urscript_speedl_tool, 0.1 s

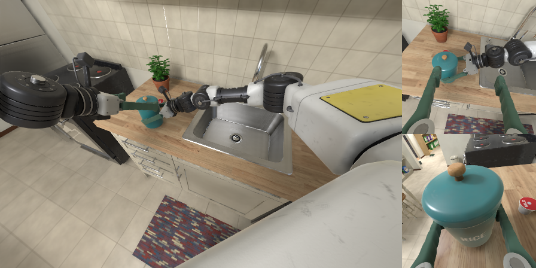R -270 486 543, -86 47 20, 23 0 97, 110. L -220 289 386, 30 57 76, 93 0 -37, 124. Camera 555, 0 77 64, 100 0 0

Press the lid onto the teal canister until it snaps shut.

speedl(in_tool([-0.026, 0.000, 0.018, 0.00, 0.00, 0.00]), a=5) # right
rq_move(49) # right
speedl(in_tool([0.000, 0.000, 0.000, 0.00, 0.00, 0.00]), a=5) # left
rq_move(0) # left
